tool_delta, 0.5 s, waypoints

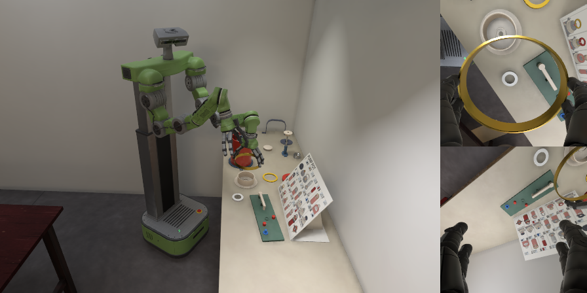R 93 667 1178, 34 91 -24, 54 2 84, 126, tips 18 -74 147, 18 74 147, -18 74 147, -18 -74 147. L 177 852 1355, 0 100 0, 85 0 -52, 126, tips 18 80 142, 18 -81 142, -18 -81 142, -18 80 143. Base. Camera 1086, 1 49 87, 100 -2 0

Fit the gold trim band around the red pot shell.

R500499501500500500500i500500500m500500500r500500500 L499500500500500500500t499488505i501521507m501525508r501479507 B489495584
